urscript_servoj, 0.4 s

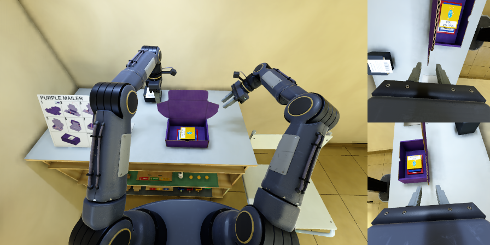R joints 17 52 14 49 5 81 -97, 625 -223 206, 0 59 -80, 100 -2 -1, 36. L joints -20 57 -21 43 -2 86 -83, 633 131 238, -2 0 -100, -100 1 2, 38. Torso joints 572. Base. Head 0 50. Camera 51 -1 741, 64 0 -77, 0 -100 0
servoj([0.2901, 0.9090, 0.2420, 0.8623, 0.0948, 1.4203, -1.6958]) # right
rq_move(172) # right
servoj([-0.3465, 0.9929, -0.3664, 0.7445, -0.0393, 1.5044, -1.4474]) # left
rq_move(168) # left
set_torso([0.572])
set_base([0.000, 0.000, 0.0000])
set_head([-0.0015, 0.8794])

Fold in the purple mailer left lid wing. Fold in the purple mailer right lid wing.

servoj([0.2809, 0.9295, 0.2427, 0.9212, 0.0933, 1.3405, -1.6966]) # right
rq_move(204) # right
servoj([-0.3332, 1.0141, -0.3591, 0.7978, -0.0423, 1.4286, -1.4549]) # left
rq_move(205) # left
set_base([0.000, 0.000, -0.0001])
set_head([0.0000, 0.8794])
